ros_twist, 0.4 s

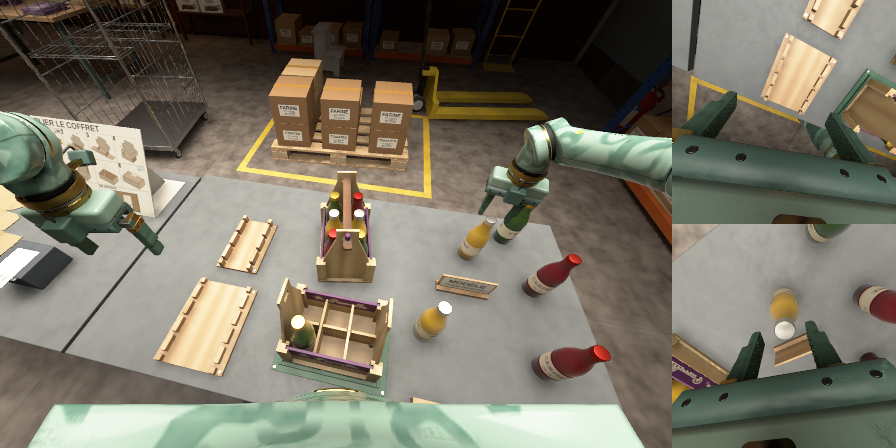R 536 -409 194, 0 0 -100, -45 -89 0, 52. L 358 381 310, 0 0 -100, 0 -100 0, 110. Base. Head 0 52. Camera 106 0 693, 62 0 -78, 0 -100 0

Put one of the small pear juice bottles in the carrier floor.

right_twist: {linear: {x: -0.001, y: -0.002, z: -0.048}, angular: {x: 0.00, y: 0.00, z: 0.00}}
right_gripper: {position: 0.052}
left_twist: {linear: {x: 0.000, y: 0.000, z: 0.000}, angular: {x: 0.00, y: 0.00, z: 0.00}}
left_gripper: {position: 0.110}
cmd_vel: {linear: {x: 0.000, y: 0.000}, angular: {z: 0.000}}
head: {pan: 0.00, tilt: 0.00}
